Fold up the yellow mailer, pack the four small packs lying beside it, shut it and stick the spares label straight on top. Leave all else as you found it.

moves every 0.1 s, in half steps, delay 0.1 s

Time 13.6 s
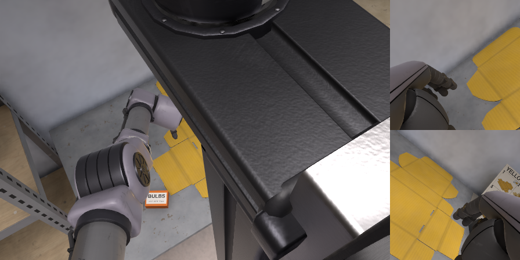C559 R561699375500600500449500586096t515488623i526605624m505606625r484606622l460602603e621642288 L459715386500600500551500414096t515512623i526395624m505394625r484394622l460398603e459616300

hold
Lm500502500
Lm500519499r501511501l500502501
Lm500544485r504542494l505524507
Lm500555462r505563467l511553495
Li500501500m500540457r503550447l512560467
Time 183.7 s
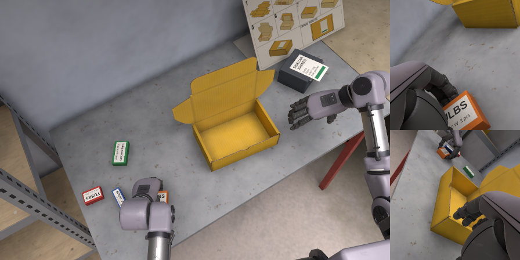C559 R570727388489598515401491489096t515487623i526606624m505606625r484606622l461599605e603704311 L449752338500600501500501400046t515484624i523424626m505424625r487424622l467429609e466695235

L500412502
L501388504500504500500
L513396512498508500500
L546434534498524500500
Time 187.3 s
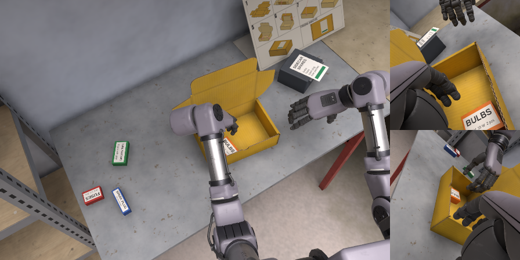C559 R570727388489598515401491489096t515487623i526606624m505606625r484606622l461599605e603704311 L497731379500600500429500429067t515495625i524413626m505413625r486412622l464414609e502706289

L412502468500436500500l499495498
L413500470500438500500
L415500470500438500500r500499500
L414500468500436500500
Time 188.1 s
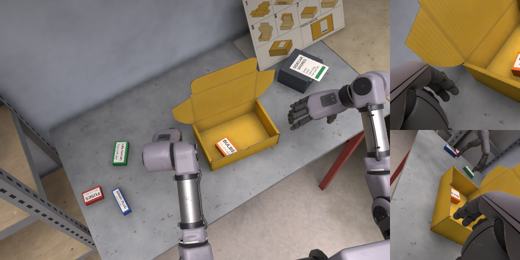C559 R570727388489598515401491489096t515487623i526606624m505606625r484606622l461599605e603704311 L461731366500600500513500401080t515501624i525406626m505406625r485405621l462406607e484707267

L415500474500436500500
L415500499500436502500
L418500527500436502500
L419500548500436500500
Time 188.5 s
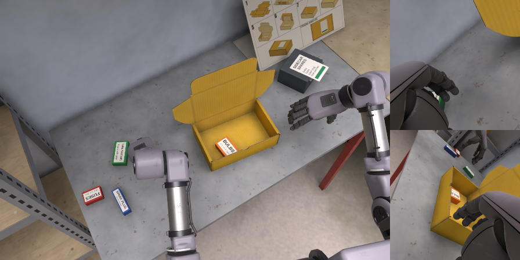C559 R570727388489598515401491489096t515487623i526606624m505606625r484606622l461599605e603704311 L443731363500600500554500416080t515501624i525406626m505406625r485405621l462406607e480705269

L418500552500436500500
L421500550498436502500
L423500550498436502500
L422500552500436502500
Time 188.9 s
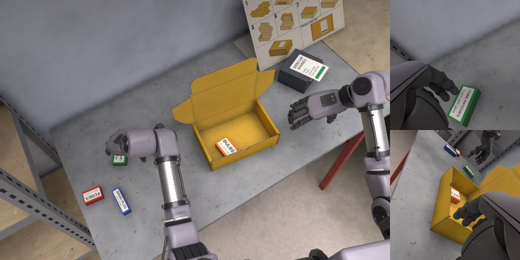C559 R570727388489598516401491489096t515487623i526606624m505606625r484606622l461599605e603704311 L428731371500600500583500444080t515501625i525406626m505406625r485405621l462406607e480701284

L425500548500440502500
L453500532500462502500
hold
L502504500498498500500
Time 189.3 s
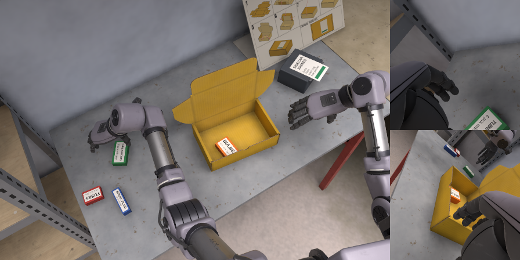C559 R570727388489598516401491489096t515487623i526606624m505606625r484606622l461599605e603704311 L414731381500600500598500481080t515501625i525406626m505406625r485405621l462406607e479690304

hold
L500498502500500500500
hold
hold
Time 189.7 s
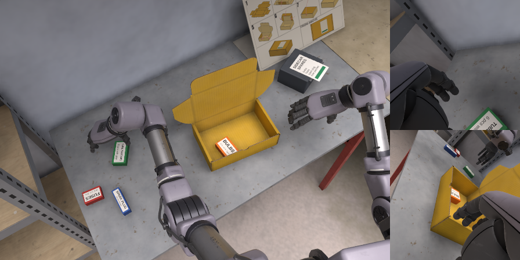C559 R570727388489598515401491489096t515487623i526606624m505606625r484606622l461599605e603704311 L414731380500600500598500481080t515501625i525406626m505406625r485405621l462406607e479689305

hold
L500532502t500499500i500501500m500502500r500503500l501503502
L500564502t500496500i500503500m500504500r500504500
L502582500i500503500
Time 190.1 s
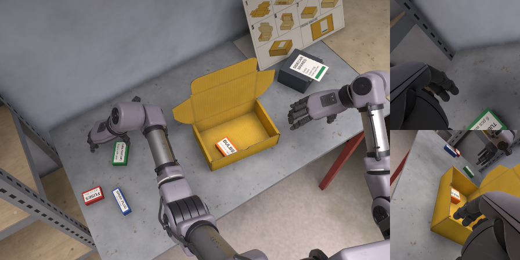C559 R570727388489598515401491489096t515487623i526606624m505606625r484606622l461599605e603704311 L414733380500600500598500481080t515501625i525406626m505406625r485406621l462407607e480689305

L502580502502498500500t500499500i500499500m500500499
L500564502t500495500i500502500m500501500
L500548500t500499500i500500499
L500526500i500499500
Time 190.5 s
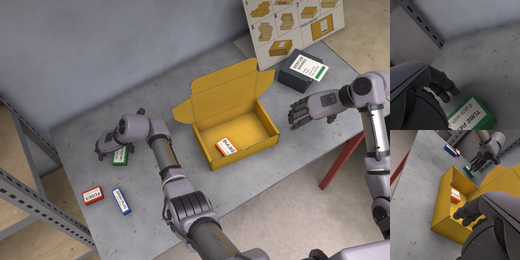C559 R570727388489598516401491489096t515487623i526606624m505606625r484606622l461599605e603704311 L414749381500600500598500482074t515497625i525407626m505409625r485409621l463410609e481688307

L500510500i500501500
hold
hold
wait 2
Lt500498500i500503500m500503500r500504500l501506501
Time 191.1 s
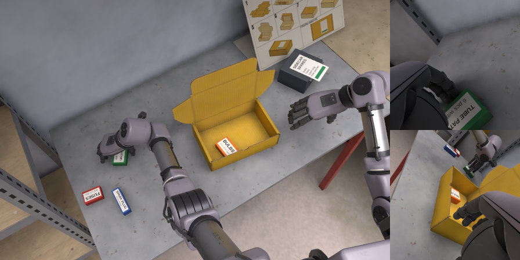C559 R570727388489598515401491489096t515487623i526606624m505606625r484606622l461599605e603704311 L414752381500600500598500482071t515496625i524410626m505410625r485409621l463410609e482688308

Lt500496500i500504500m500505500r500505500l502508501
Li500504500m500505500r500505500
Lt500496500i500504500m500505500r500505500l501504500
Lt500496500i500505500m500505500r500505500l501504500
Lt500496500i500505500m500505500r500505500l501504500
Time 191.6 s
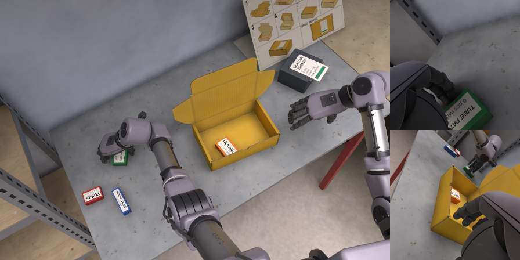C559 R570727388489598515401491489096t515487623i526606624m505606625r484606622l461599605e603704311 L414752381500600500598500482062t515492625i524414626m505416625r486415621l465418610e482688308

Lt500496500i500505500m500505500r500505500l501504500
Lt500496500i500505500m500505500r500505500l501504500
Lt500496500i500505500m500505500r500505500l501504500
Lt500496500i500505500m500505500r500505500l501504500
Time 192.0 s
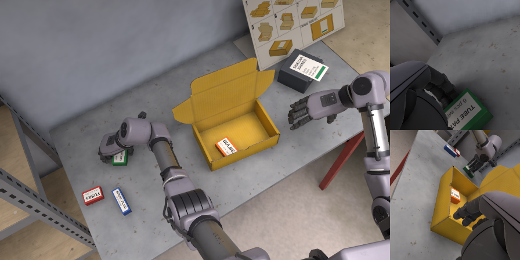C559 R570727388489598515401491489096t515487623i526606624m505606625r484606622l461599605e603704311 L414752381500600500598500482051t515488625i523421626m505422626r486421621l466424610e482688308

Lt500496500i500505500m500505500r500505500l501504500
Lt500501500i500500499m500505500r500505500l501504500
Lt500498500i500501500m500501500r500505500
Lt501492499i500503499
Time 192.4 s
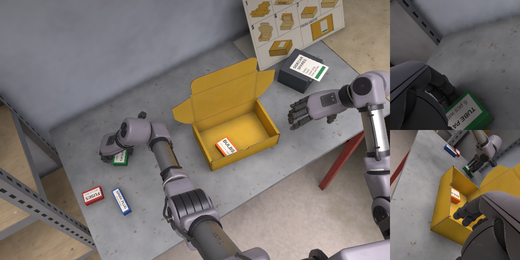C559 R570727388489598515401491489096t515487623i526606624m505606625r484606622l461599605e603704311 L414752381500600500598500482047t515487625i523424625m505427626r487429621l467429610e482688308

Lt501488499i500505500m500501499
Lt501490499
Lt500490499i500506500m500503499l500501500
hold
Ll500501500
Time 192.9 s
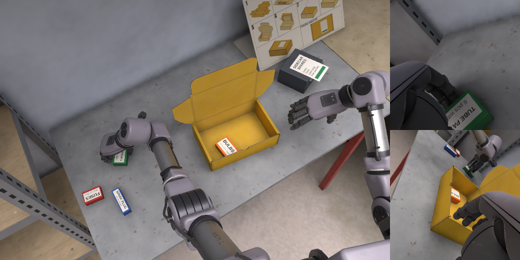C559 R570727388489598515401491489096t515487623i526606624m505606625r484606622l461599605e603704311 L414752381500600500598500482044t515485625i523425626m505427625r487430622l467431610e482688308

hold
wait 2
L498454498
L499408496498502500500
L505388493498506500500
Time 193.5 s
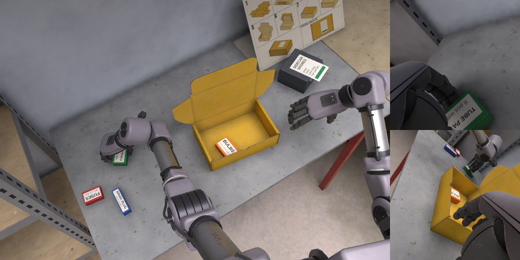C559 R570727388489598515401491489096t515487623i526606624m505606625r484606622l461599605e603704311 L414749380500600500598500482044t514485625i523425626m505427625r487430622l467431610e481689307

L518396488498514498500
L548434472500534498500
L577474454500554500500
L593500442498566500500
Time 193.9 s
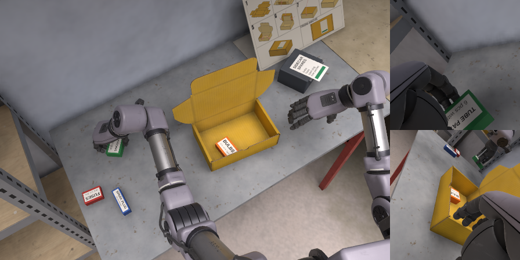C559 R570727389489598516401491489096t515487623i526606624m505606625r484606622l461599605e603704311 L420729377500600500594500466044t514485625i523425626m505427625r487430622l467431610e480698293

L595502442498568500500
L592500446500568498500
L594500448500568498500
L595500470498568498500
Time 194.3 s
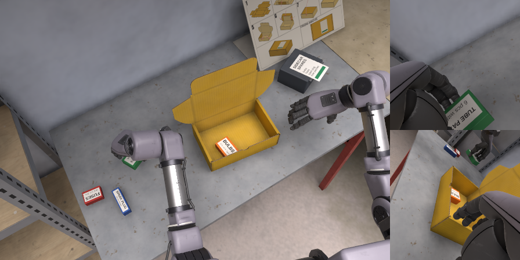C559 R570727388489598515401491489096t515487623i526606624m505606625r484606622l461599605e603704311 L439729365499600500568501427044t514485625i523425626m505427625r487430622l467431610e482706271

L597500501498570498500
L599500532500570498500
L597500543500568498500
L597500547500566498500
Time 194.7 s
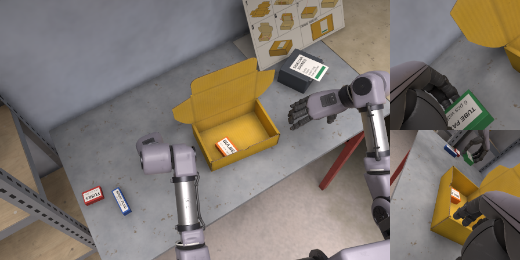C559 R570727388489598515401491489096t515487623i526606624m505606625r484606622l461599605e603704311 L459729366499600500526500403044t514485625i523425626m505427625r487430622l467431610e489708271

L597500547500568498500
L597498547500568498500
L595498547500568500500
L596498549500568500500
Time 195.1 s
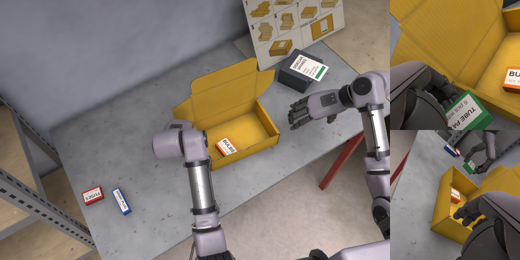C559 R570727388489598516401491489096t515487623i526606624m505606625r484606622l461599605e603704311 L476729375500600500484500401044t514485625i523425626m505427625r487430622l467431610e496708280

L595500547500566498500t502490499
L597500547500568498500
L595500547500568500500
L595498547500566500500
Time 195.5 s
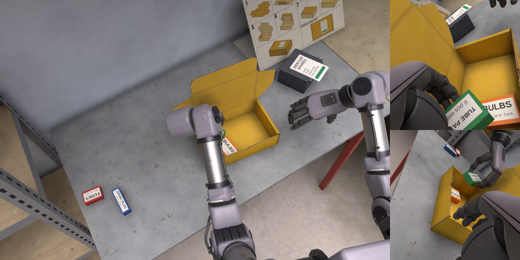C559 R570727388489598516401491489096t515487623i526606624m505606625r484606622l461599605e603704311 L496730385500600500440500420044t515485625i523425626m505427625r487430622l467431610e506704295

L593502547500564500500
L574522536500552500500
L553546525500538500500
L525574511500518498500
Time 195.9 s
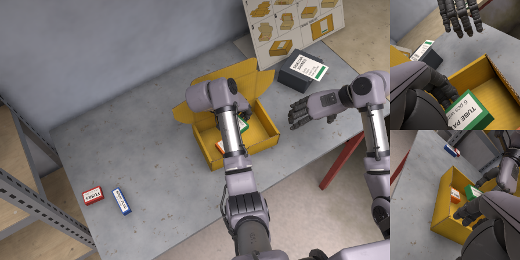C559 R570727388489598516401491489096t515487623i526606624m505606625r484606622l461599605e603704311 L514731394499600500411499454044t515485625i523425626m505427625r487430622l467431610e514694310

L508590503
L498584498500500500500
L498566498
L498534502t500490499i500506499
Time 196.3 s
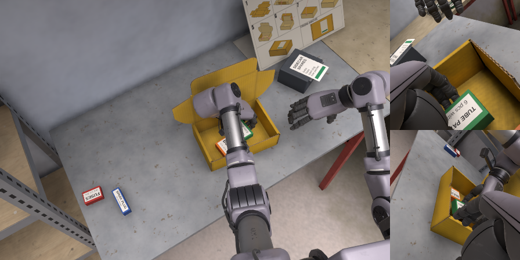C559 R570727388489598515401491489096t515487623i526606624m505606625r484606622l461599605e603704311 L518749395500600499408500462044t515485625i523425626m505427625r487430622l467431610e514692313

hold
hold
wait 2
L500500500t500492499i500505499m500502500
Lt500497500i500502500m500501500r500501500
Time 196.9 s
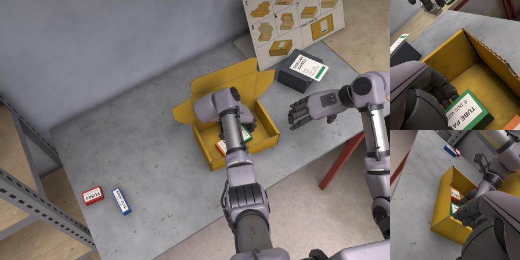C559 R570727388489598515401491489096t515487623i526606624m505606625r484606622l461599605e603704311 L518752395500600500408500461044t515485625i523425626m505427625r487430622l467431610e514692313

L500498500t500501500i500499500m500499500r500499500
L500488500l500499500
L500452500i500499500m500499500r500499500
L496414499t500501500i500499500m500499500r500499500l500498500
L485404494500494500500t500502500i500498500m500497500r500497500l499497500
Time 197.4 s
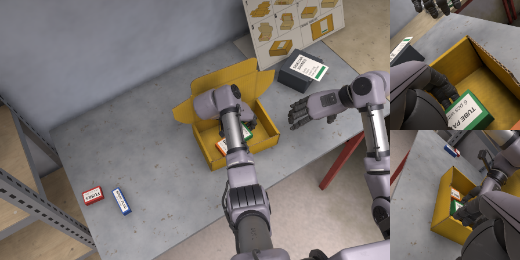C559 R570727388489598515401491489096t515487623i526606624m505606625r484606622l461599605e603704311 L518745395500600500408500461047t515487625i523423626m505426625r487429622l467430610e514692312

L466418485500484500500t500506500i501494500m500493500r499493500l498493500
L430450468500470500500t500507500i501491500m500489500r499487500l497488500
L401484456500460500500t500509500i501490500m500488500r499485500l497484499
L384500448498454500500t500507500i501491500m500490500r499487500l497487499
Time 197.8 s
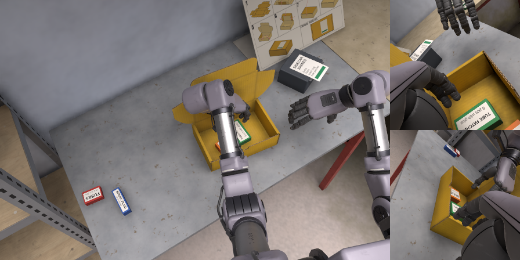C559 R570727388489598515401491489096t515487623i526606624m505606625r484606622l461599605e603704311 L508731391500600501415500448062t515493625i524416626m505416626r486418622l465420610e512696308

L386502448498452500500t500504500
L388502450500454500500t500501500i500498500
L386502450500452500500
L386500450500452500500
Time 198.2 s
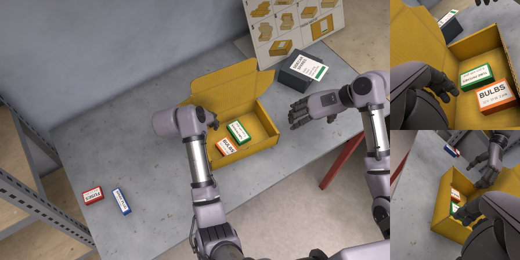C559 R570727388489598515401491489096t515487623i526606624m505606625r484606622l461599605e603704311 L481731379500600500440500420074t515498625i525409626m505409626r485408622l463409609e491703289

L386500450500454500500
L386500450500454500500
L384502450500452500500
L387502452500452500500
